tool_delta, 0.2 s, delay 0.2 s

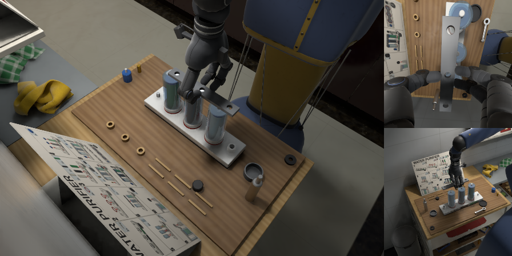R 47 533 491, 0 100 -2, 66 1 76, 25, tips 0 -25 158, 15 23 160, -15 23 160. Camera 760, 3 82 58, 100 -4 0

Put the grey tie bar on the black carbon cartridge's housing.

R540520514499501501485t500505498i500496498m500496498
